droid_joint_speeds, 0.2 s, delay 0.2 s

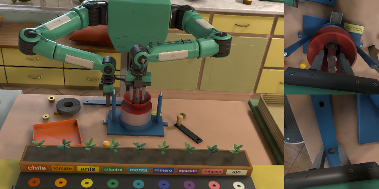R joints 85 41 -107 127 -105 77 -2, 417 -141 792, 0 0 -100, 100 0 0, 33. L joints 95 17 -93 93 95 -88 76, 570 -6 934, -1 0 -100, 0 100 0, 40. Torso joints 563. Base. Camera 1823 -74 1791, -83 6 -56, 3 100 6

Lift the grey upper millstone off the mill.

[0.01, 0.01, 0.01, 0.01, 0.02, 0.01, 0.00, 0.79, 0.00, 0.00, 0.00, 0.00, 0.00, 0.00, 0.00, 1.00, 0.000, 0.000, 0.000, 0.00]
